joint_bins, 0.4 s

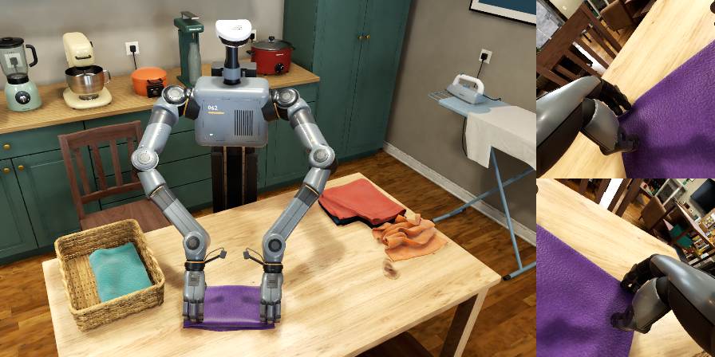R joints 59 28 -89 65 31 -44 81, 690 -73 790, 1 -1 -100, 100 -1 1, 45, tips 17 16 124, 26 78 125, 6 77 125, -15 78 121. L joints 61 39 -96 70 32 -36 84, 689 144 787, 1 0 -100, -100 1 -1, 45, tips 17 -16 124, 26 -77 125, 6 -78 125, -15 -78 121. Torso joints 707. Base. Camera 1690 103 1915, -85 3 -53, 1 100 3

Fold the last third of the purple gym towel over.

124 120 127 113 126 135 127 119 128 128 128 128 128 128 128 128 128 128 128 128 123 120 128 114 126 134 128 120 128 128 128 128 128 128 128 128 128 128 128 128 128 128 128 128
